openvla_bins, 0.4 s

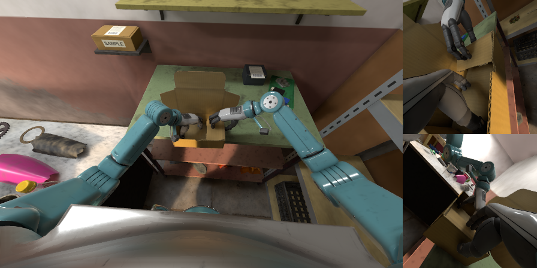R 81 -31 584, -25 43 87, -96 -24 -16, 44, tips 15 17 124, 21 75 125, 4 77 125. L -45 -10 630, 0 53 85, -79 52 -32, 88, tips 16 5 124, 21 -97 126, 4 -97 124. Base. Head 4 57. Camera 1340, 0 -54 -84

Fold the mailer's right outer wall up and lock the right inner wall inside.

128 128 148 146 152 111 92 128 131 128 128 126 128 128 127 128 128 128 128 128 128 128 230 128 128 128 128 128 128 128 128 128 128 128 128 128 128
